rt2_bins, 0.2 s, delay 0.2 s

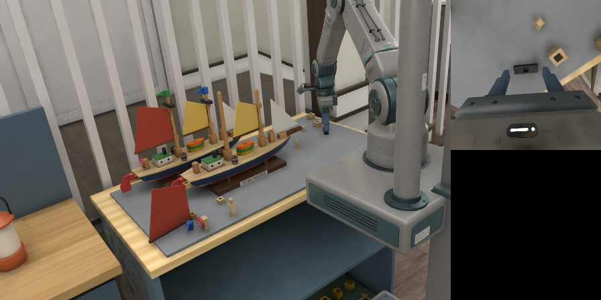R 553 -244 44, 0 0 -100, 78 -63 0, 64. Base. Camera -566 868 703, 78 -46 -42, -55 -82 -13

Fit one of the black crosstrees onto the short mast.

0 128 128 120 128 128 128 106 128 128 128
